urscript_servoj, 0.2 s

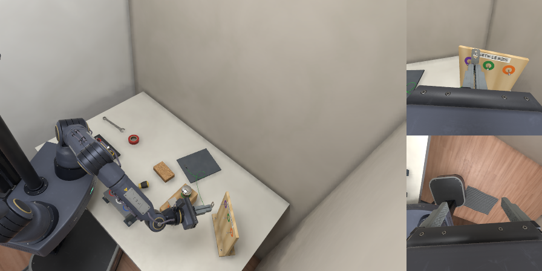R joints 28 -9 5 96 -18 84 -23, 303 -416 1194, 0 0 -100, 0 -100 0, 110. L joints -46 76 -34 72 -87 53 -47, 699 55 1035, 82 53 -20, 54 -84 0, 2. Torso joints 576. Base. Camera 642 -442 2021, -3 67 -75, 97 20 14
servoj([0.4895, -0.1501, 0.0825, 1.6788, -0.3101, 1.4742, -0.3982]) # right
rq_move(0) # right
servoj([-0.8057, 1.3318, -0.5968, 1.2506, -1.5252, 0.9202, -0.8155]) # left
rq_move(250) # left
set_torso([0.576])
set_base([0.000, 0.000, 0.0000])

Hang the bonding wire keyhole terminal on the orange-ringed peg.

servoj([-0.8419, 1.4876, -0.6579, 1.1782, -1.6859, 0.9011, -0.6317]) # left
rq_move(255) # left
set_base([0.000, 0.000, -0.0004])
